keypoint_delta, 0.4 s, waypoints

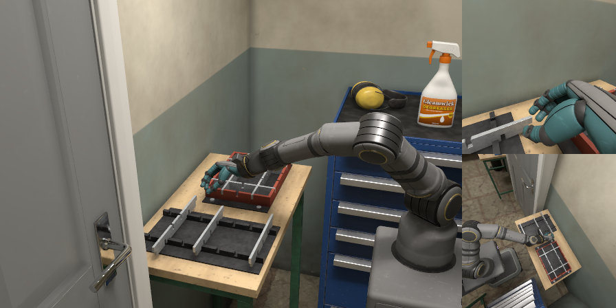R -78 652 1163, -67 71 -24, -40 -7 91, 16, tips 13 25 105, 20 54 105, 5 54 105. Base. Camera 731, -1 43 90, 100 2 0

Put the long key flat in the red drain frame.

R418507476565490429535491405t500499499i500500500m500500500 B500500500
